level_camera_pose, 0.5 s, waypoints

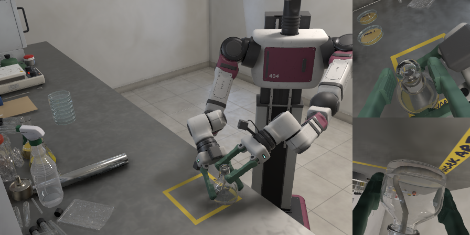R 104 664 784, 32 57 -76, 92 0 39, 71. L 105 603 790, -82 49 -31, -35 0 94, 46. Camera 1597, -3 47 88, 100 6 0
R526666446532557424592500539071 L526651448418549469465500594046

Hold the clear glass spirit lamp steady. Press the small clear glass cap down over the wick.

R526666446532557424592500538060 L536644451418548469464500593062
